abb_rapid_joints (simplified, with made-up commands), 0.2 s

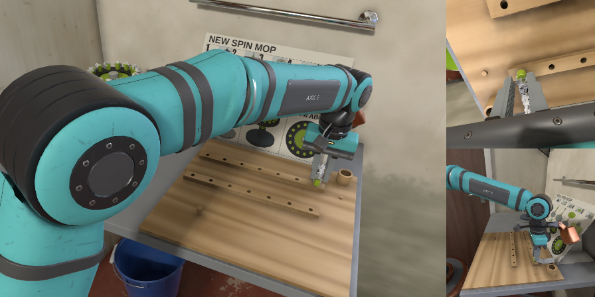R joints 29 19 85 0 76 -25, 742 -379 53, 0 0 -100, 7 100 0, 20. Camera 53 -305 545, 80 20 -56, 28 -96 7
MoveAbsJ [29.1,18.6,85.3,0.1,75.9,-25.2], v10, fine, tool0;
g_MoveTo 19.5;

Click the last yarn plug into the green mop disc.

MoveAbsJ [29.1,18.7,85.3,0.1,75.9,-25.2], v10, fine, tool0;
g_MoveTo 0.0;
